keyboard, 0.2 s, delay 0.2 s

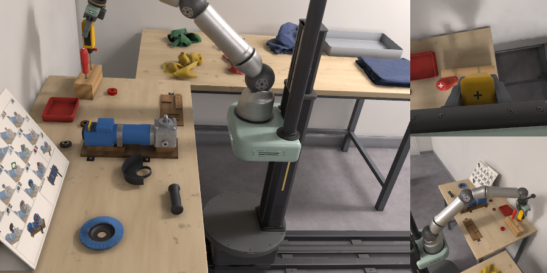R -423 614 1623, -35 94 0, 0 0 100, 42. Camera 847, 5 55 83, 100 -8 0

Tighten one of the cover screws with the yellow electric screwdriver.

> d18 r15 s24 e2 x40
